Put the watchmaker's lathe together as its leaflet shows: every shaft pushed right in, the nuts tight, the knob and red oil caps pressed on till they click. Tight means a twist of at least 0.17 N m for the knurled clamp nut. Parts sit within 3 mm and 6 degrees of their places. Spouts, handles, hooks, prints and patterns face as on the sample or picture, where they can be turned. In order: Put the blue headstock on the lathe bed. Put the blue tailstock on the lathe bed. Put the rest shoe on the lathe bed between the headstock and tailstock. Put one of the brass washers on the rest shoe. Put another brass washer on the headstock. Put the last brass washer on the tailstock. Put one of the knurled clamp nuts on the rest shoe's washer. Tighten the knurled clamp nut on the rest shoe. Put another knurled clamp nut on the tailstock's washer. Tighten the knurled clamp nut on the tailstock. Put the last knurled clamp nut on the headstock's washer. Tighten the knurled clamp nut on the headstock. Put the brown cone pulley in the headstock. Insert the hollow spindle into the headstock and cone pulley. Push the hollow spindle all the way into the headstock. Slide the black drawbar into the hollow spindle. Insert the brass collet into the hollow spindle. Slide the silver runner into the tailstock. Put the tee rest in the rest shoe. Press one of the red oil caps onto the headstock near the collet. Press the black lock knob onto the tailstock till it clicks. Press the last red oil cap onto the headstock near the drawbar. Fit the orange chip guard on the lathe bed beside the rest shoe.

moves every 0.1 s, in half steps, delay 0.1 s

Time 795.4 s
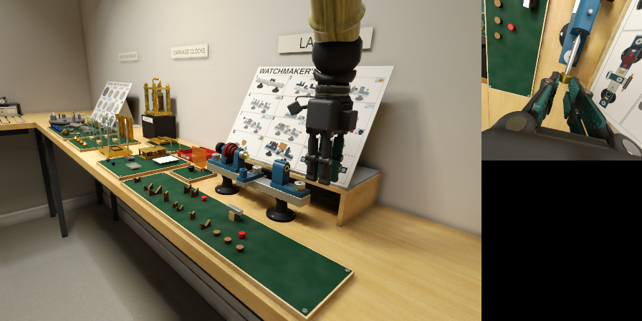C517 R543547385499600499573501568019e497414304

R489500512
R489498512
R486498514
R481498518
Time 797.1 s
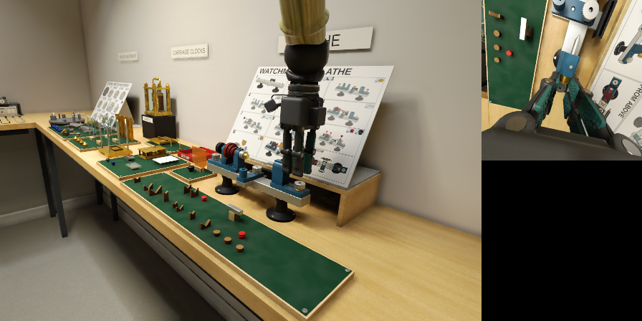C517 R532548397500600499573501568019e491414314

hold
hold
R500498497
R500496497
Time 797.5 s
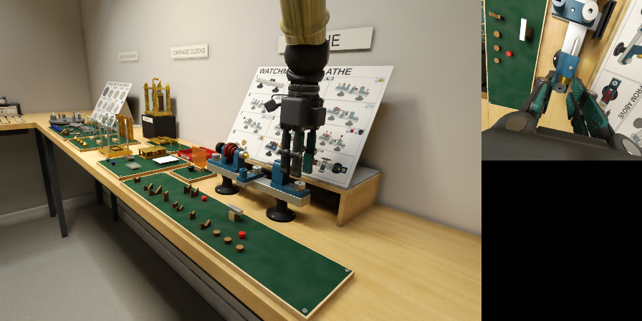C517 R532548397499600499573501568030e491414313

R500488500
R498478501
R492464499
R483456495e487474480
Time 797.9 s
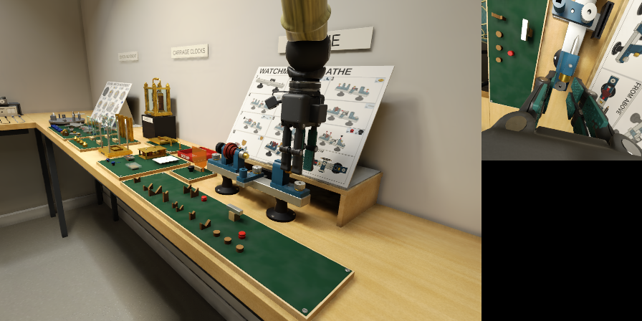C517 R532545397499600500573501568030e491413312

R469468494e485474484
R458486492500500500494e478474492
R448508493e478480502
R443524492e481486508
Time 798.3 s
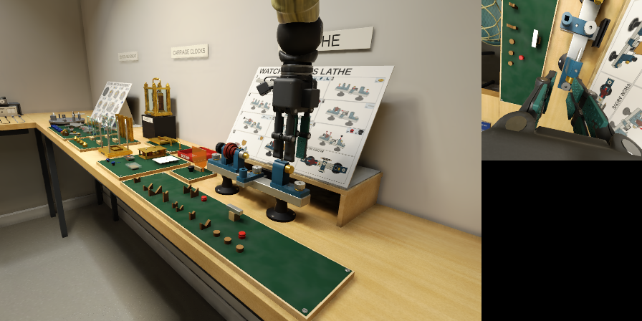C517 R526539395499600500573501568029e487407309

R436546490e482496519
R434564488e484504528
R434572488e486510537
R436572490e486512540
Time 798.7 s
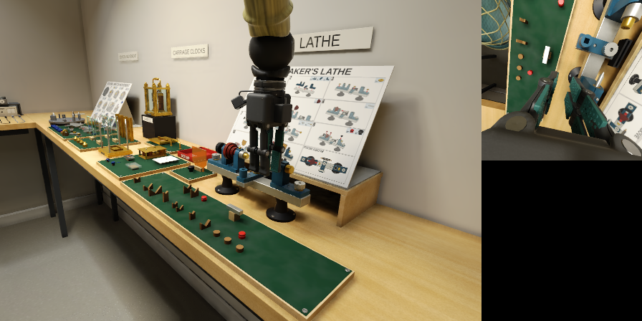C517 R512548393499600500573501568024e483406313

R447558491
R461544493
R475530494
R483518498
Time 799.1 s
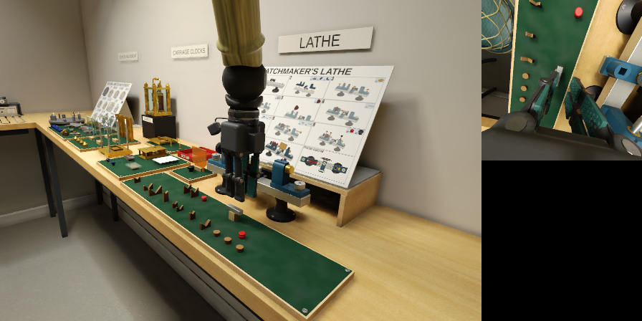C517 R501561391499600499573501568024e479408322

R489508499
R494504499
hold
hold
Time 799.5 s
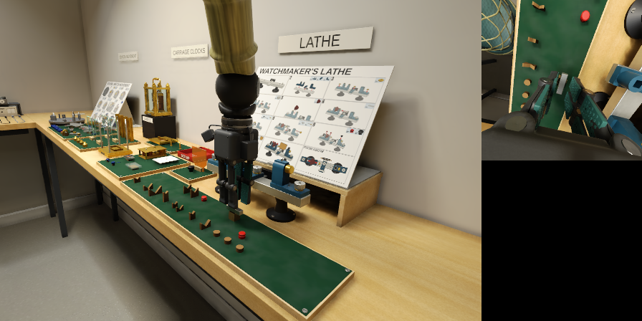C517 R498564391499600499573501568024e478409324

hold
hold
hold
R499508498500498500500
R499516498
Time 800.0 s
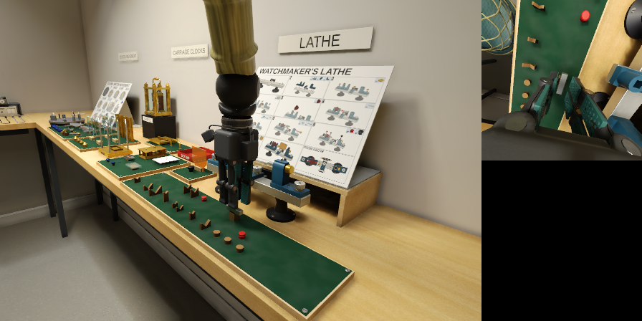C517 R498565391499600500573501568024e479409324

R500518500
R498516501
R498512501
R500506500
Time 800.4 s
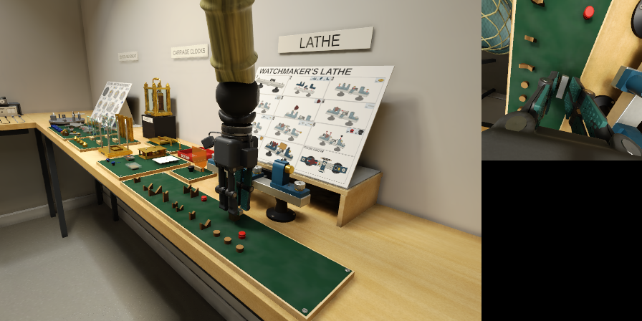C517 R498568391499600499572501569024e479411326

hold
R500500500502500499476
hold
R498498501500500500500
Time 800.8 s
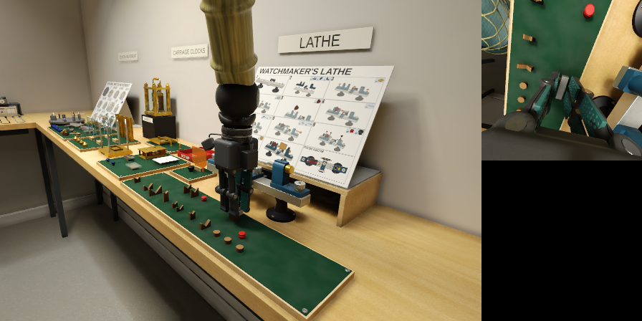C517 R498569391500600500572500569013e479412326

hold
hold
R499490498
R498478501e502490483
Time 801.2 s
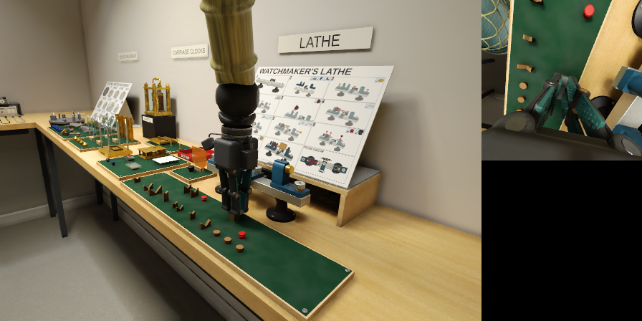C517 R498569391499600500572501569011e479412326

R501460507
R502446516
R506434536
R509430549
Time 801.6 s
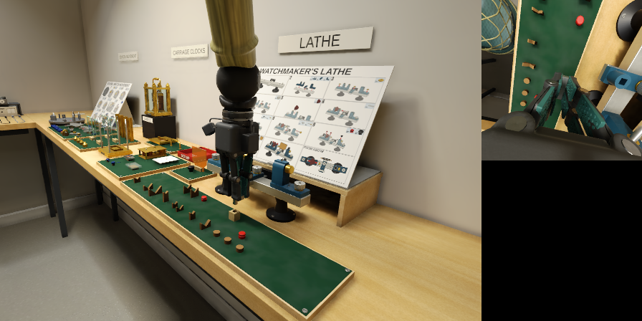C517 R499559393500600500572500569011e478408322

R511434558e498494497
R512444560
R511464552
R508482542
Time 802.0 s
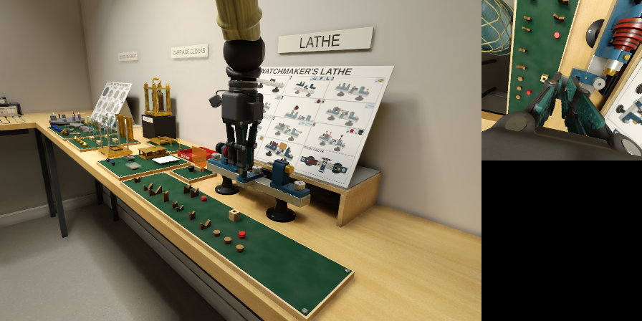C517 R501546406499600500572501569011e477406321

R505496532
R503502520
R503504510
R501500504
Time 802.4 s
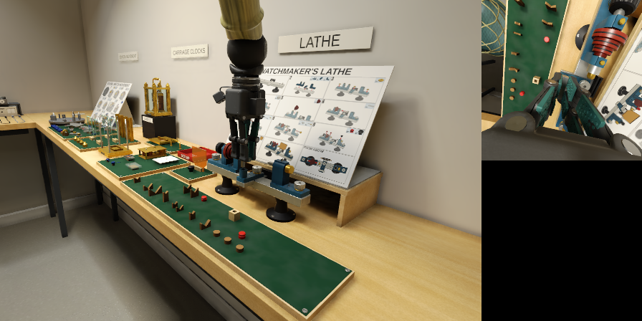C517 R503545412499600500572501569011e476408325

R498500501
hold
hold
hold
hold
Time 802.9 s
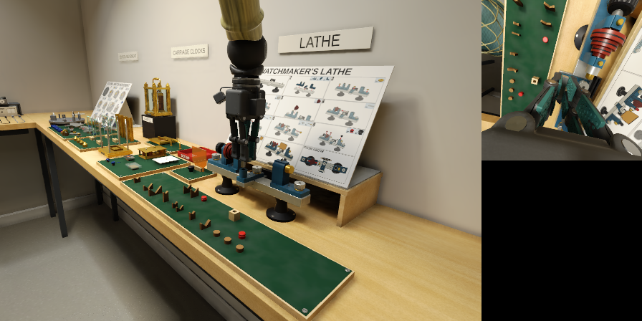C517 R503545412499600500572501569011e476408326

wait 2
R500500500
R500504500
R500506500
R500508500
R500510500
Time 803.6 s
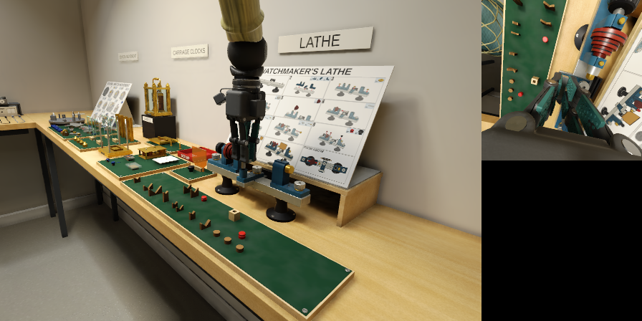C517 R503546412499600500572501569011e476409326

R500510500
R498510501
R498510501
R500512500
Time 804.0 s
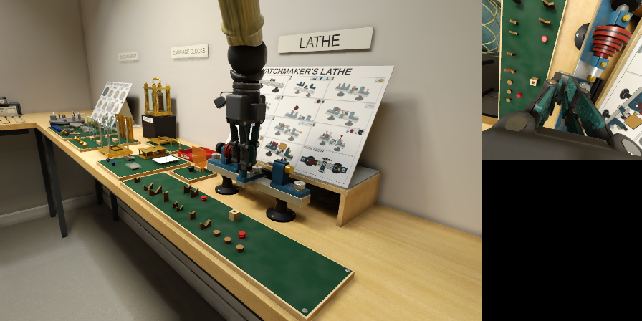C517 R503548412499600500572501569011e477410327

R499512498
R499512498
R500512500
R500508500
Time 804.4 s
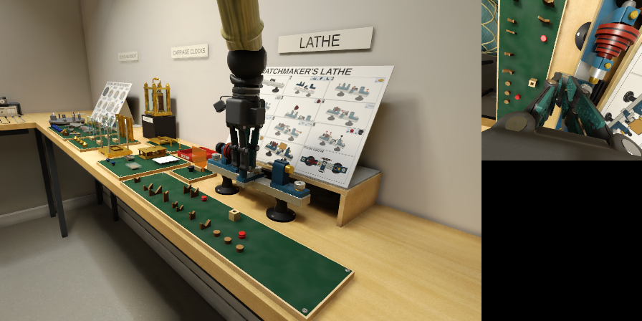C517 R503551412499600500572500569011e477411328

hold
hold
R500500500
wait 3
R500500500500500500511
hold
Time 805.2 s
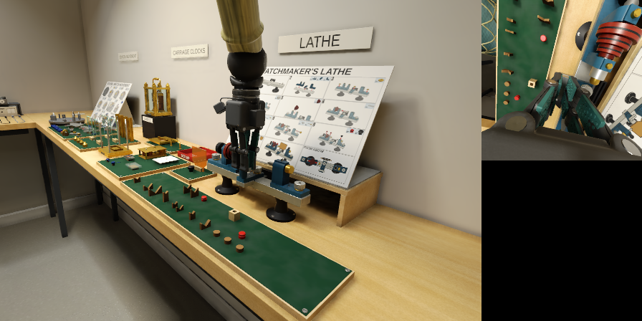C517 R503551412499600500572500569011e477411328

hold
hold
R498496501
R498488501
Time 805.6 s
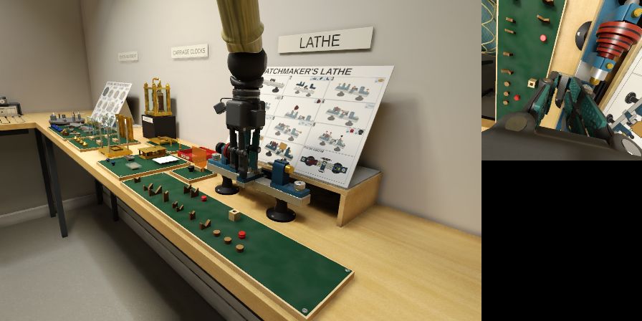C517 R503551412499600500572501569022e477411328

R493482498
R479476496
R465478497500500500503
R452486497
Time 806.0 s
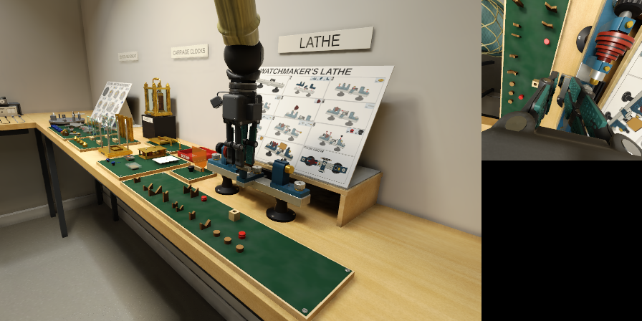C517 R500547412499600500572500569022e475409327

R446504497
R450528499e484502518
R458548498
R462566497
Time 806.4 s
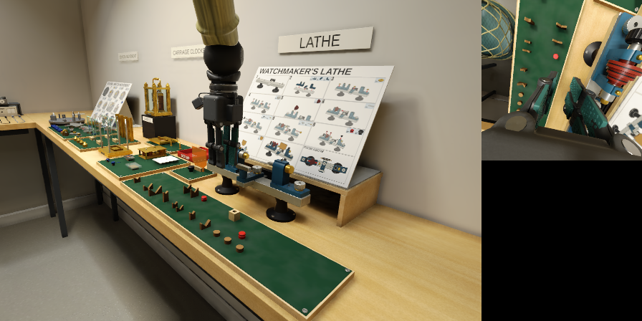C517 R489550411500600500572500569025e470406329

R465572497
R473558501
R482542499e502522522
R488528497
